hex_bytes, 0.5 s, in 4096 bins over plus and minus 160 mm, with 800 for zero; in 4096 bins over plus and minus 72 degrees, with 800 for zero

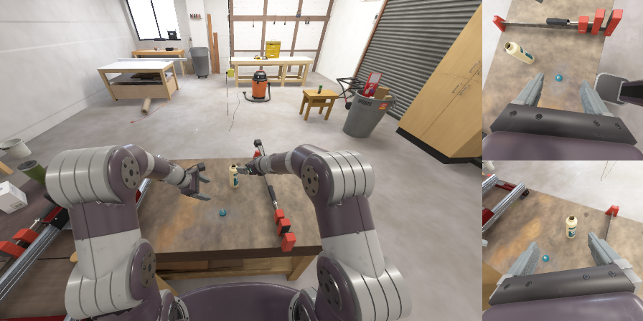R 32 504 557, -42 62 66, 81 -8 58, 94. L -147 543 444, 50 81 30, 14 26 -95, 71. Camera 892, 0 65 76, 100 0 0

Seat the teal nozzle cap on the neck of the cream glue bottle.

A4A939B907898E38A100079663C9DE96485E4CC3EA
